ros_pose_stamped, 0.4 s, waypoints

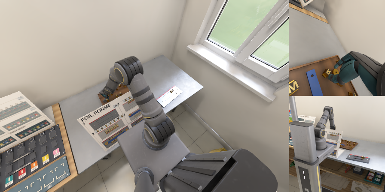R 530 129 61, 0 0 -100, 91 42 0, 13, tips 13 21 105, 13 57 105, 5 36 62. Base. Head -34 58. Camera -3 120 766, 44 -30 -84, -57 -82 0
pose: {position: {x: 0.5298, y: 0.1287, z: 0.0606}, orientation: {x: -0.539, y: -0.842, z: 0.002, w: 0.001}}
gripper: {position: 0.0131}
thumb: {thumb_x: 0.0129, thumb_y: 0.0210, thumb_z: 0.1046}
index: {index_x: 0.0131, index_y: 0.0571, index_z: 0.1050}
middle: {middle_x: 0.0048, middle_y: 0.0362, middle_z: 0.0621}
base: {forward: 0.0000, left: 0.0000, turn_left: 0.000}
head: {pan: -0.602, tilt: 1.005}

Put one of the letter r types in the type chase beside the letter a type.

pose: {position: {x: 0.5321, y: 0.1320, z: 0.0406}, orientation: {x: -0.541, y: -0.841, z: 0.002, w: 0.001}}
gripper: {position: 0.0139}
thumb: {thumb_x: 0.0121, thumb_y: 0.0210, thumb_z: 0.1046}
index: {index_x: 0.0130, index_y: 0.0571, index_z: 0.1049}
middle: {middle_x: 0.0047, middle_y: 0.0363, middle_z: 0.0623}
